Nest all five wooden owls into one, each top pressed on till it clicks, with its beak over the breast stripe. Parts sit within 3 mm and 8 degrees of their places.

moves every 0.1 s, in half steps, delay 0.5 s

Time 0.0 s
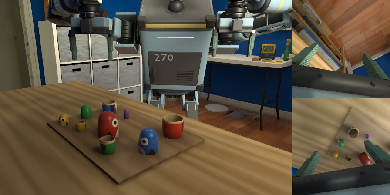C517 R455525438500600501599501488110e412482500 L578523455500600500599500488110e651483473

hold
B505502504
B516508515
B530515528
B541521538
B547524543
B544523541
B536518533
B523511521
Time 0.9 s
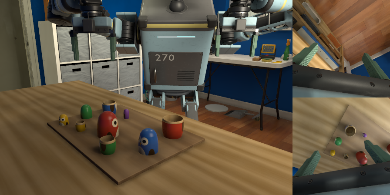C517 R459525432500600500600500491110e413482495 L582522453500600500600500491110e653483472

hold
hold
hold
hold
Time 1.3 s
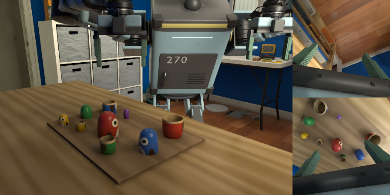C517 R485526402499600501600501503110e430482461 L604523437500600500600500503110e671483467

hold
hold
hold
R498508508500498500460
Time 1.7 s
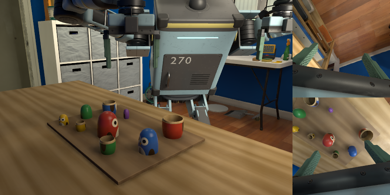C517 R489525398499600501600500505110e436482451 L607523436500600500600500506110e676483466

R496520516500494500460
R491538529500488500460
R489552540500482500460
R486564552500478500460
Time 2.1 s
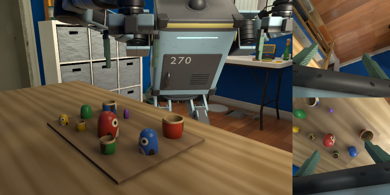C517 R490525398499600501600501505110e436482451 L607523436500600500600500506110e676483466

R485570556500478500468
R483574558500476500500e463532535
R485576558500476500500e468528534
R486570550500478500500e472526531
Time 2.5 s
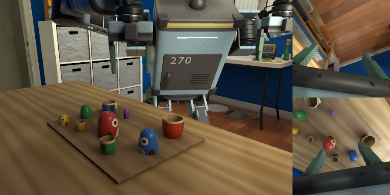C517 R488533403499600501599501514066e432486454 L607523436500600500600500506110e677483466

R489564540500480500500
R492550525502486500500
R497530512500492500500
R499514504500496500500
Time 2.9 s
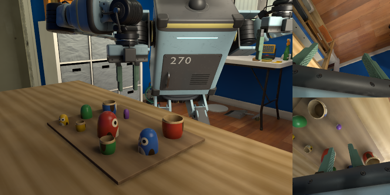C517 R485546414499600500596501529034e425491459 L607523436500600500600500506110e677483466

hold
hold
hold
R502510498500502500500
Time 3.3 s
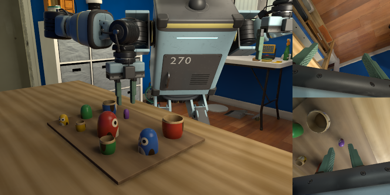C517 R483559422499600500591501541034e420497464 L607523436500600500600500506110e677483466

R502522498500506500500
R500526500
R500522500500504500500
R500512500
hold
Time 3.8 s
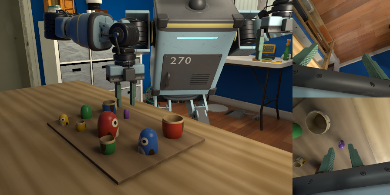C517 R483560422499600500591501541034e420498464 L607523436500600500600500506110e676483466

hold
R500500500500500500466
hold
hold
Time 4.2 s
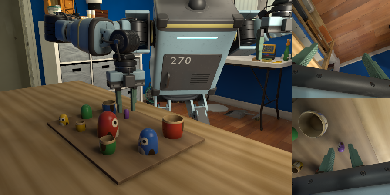C517 R483565422499600500592501538034e421499464 L607523436500600500600500506110e676483466

hold
hold
hold
hold
hold
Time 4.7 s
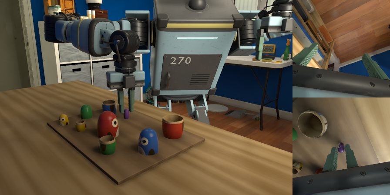C517 R483565422499600500592501538016e421499464 L607523436500600500600500506110e676483466

R500486500500506500500
R497468497500516500500
R484446488500540500500
R467434476500566500500e493474513 Le500500500
R444450458500584500500e492476517
R427472444500592500500
R416490438500592500500
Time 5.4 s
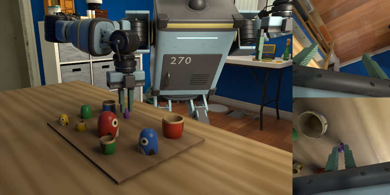C517 R483563422499600500594501535015e420498464 L607523436500600500600500506110e676483466

R412498435498592500500
R416504438498590502500
R426510446500580502500
R455522465500554502500e504502493
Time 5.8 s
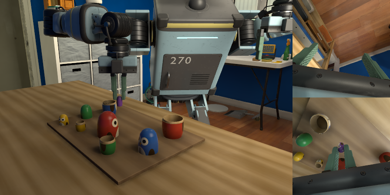C517 R476552417499600500600501493015e419495467 L608523436500600500600500506110e676483466

R483528486498526500500e498504498
R498520498e500504498
Re500502500
R500500500
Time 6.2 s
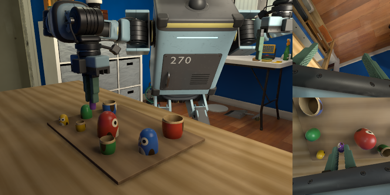C517 R456551402499600501567501426015e419496467 L607523436500600500600500506110e677483466

hold
hold
hold
R502508500
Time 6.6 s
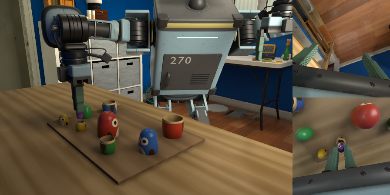C517 R452556399499600500553501415015e419497467 L607523436500600500600500506110e677483466

R502516500
R500526500
R500532500
R500526500500502500500
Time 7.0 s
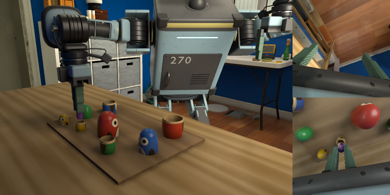C517 R452556399499600500553500415015e419497467 L607523436500600500600500506110e677483466

R500518500500502500510
R500508500500500500509
hold
hold
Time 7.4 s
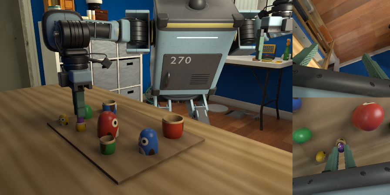C517 R453561399499600500553501415015e419498467 L607523436500600500600500506110e676483466

hold
hold
R500486500500506500500
R497472503500514500500
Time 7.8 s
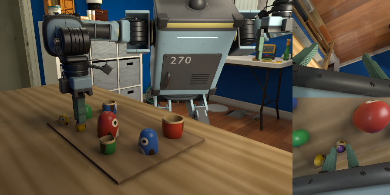C517 R453563399499600501553501415024e419499467 L607523436500600500600500506110e676483466

R485464511500540500500
R470466522500566500520
R454478532500582500500e476494542
R444492538500588500500e472500551
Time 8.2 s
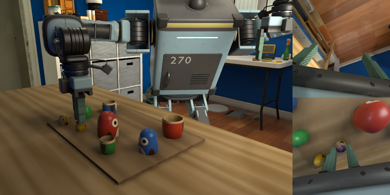C517 R453563399499600501552501415024e419499467 L607523436500600500600500506110e676483466

R445502541500586500500e474508551
R453510536500578500500e477512546
R468516521500556500500e487508528
R486522509500532500500e493504511
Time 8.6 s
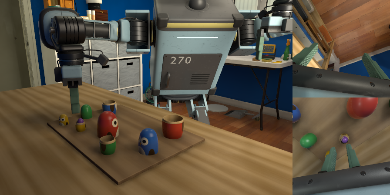C517 R447556403499600500511500401040e415498473 L607523436500600500600500506110e677482466

R498514502500514500500
R500504500
hold
hold
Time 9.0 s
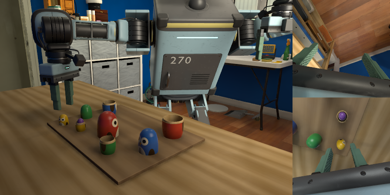C517 R437557410499600500457500410044e411499482 L607523436500600500600500506110e677483466

R500516500
R502532500
R502538502
R500532500
R500518500
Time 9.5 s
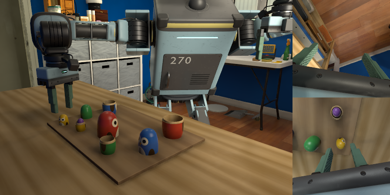C517 R436559411499600500451500413044e411500482 L607523436500600500600500506110e676483466

R500506500
hold
R500500500500500500460
R500500500500500500460
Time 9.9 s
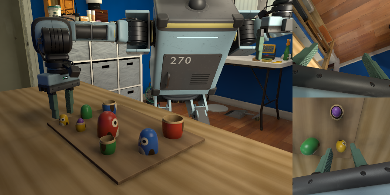C517 R437565411499600501452500412044e411501482 L607523436500600500600500506110e676483466

R500500500500500500460
R500500500500500500471
hold
hold
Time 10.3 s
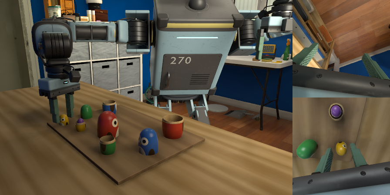C517 R437567411499600500452500412043e411501482 L607523436500600500600500506110e676483466

R500492500500492500500
R500480500500478500500
R500466500500454500500
R500458500500432500500
R502456498502416500500
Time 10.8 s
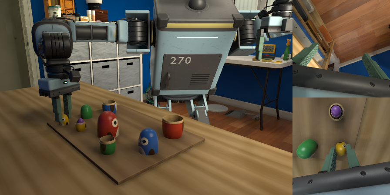C517 R437567411499600500452500412025e411501482 L607523436500600500600500506110e676483466

R505460495502410502500
R510468492502408500500e504486491 Le500500500
R514474491500408500500e505486489
R515480489500406500500e507490485
